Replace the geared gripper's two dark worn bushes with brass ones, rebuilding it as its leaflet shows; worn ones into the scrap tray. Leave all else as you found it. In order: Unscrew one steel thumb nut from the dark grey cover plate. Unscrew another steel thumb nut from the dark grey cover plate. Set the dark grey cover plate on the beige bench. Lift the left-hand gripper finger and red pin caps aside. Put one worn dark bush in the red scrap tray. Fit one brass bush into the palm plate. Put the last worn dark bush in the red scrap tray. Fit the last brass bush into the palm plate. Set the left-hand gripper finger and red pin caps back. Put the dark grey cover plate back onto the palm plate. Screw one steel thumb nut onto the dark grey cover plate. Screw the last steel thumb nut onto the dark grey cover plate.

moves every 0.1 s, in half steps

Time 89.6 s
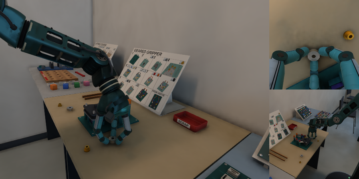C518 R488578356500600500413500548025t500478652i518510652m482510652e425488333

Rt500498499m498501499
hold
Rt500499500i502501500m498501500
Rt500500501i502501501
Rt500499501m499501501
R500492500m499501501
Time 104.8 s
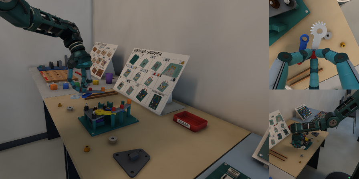C518 R446558412500600500413500549009t500486652i510506652m489507653e409481362

R500550500t499511495i493495496m511489492e502538504
R500548500t499511495i493495496m511489492e501536506
R500542500t499511495i493495496m511489492e501538503
R500534500t499511495i493495496m511489492e498542499
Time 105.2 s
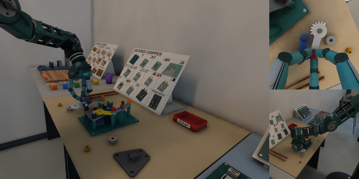C518 R446568412500600500413500549009t500486652i510506652m489507653e409489362

R500520500i493495496m512489492e498542496
R500506500t499511494i493495496m512489492e498524496
Rt499511494i493495496m512489492e500506500
Rt499511494i493495496m512489492
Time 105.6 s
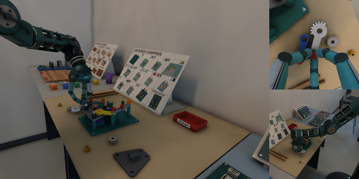C518 R446571412500600500413500549009t500486652i510506652m489507653e409494362

Ri493495496m512489491
Rt499511495m512488492
R502502501t499511495i493495497m512488492
R502504501i494495497m512488492
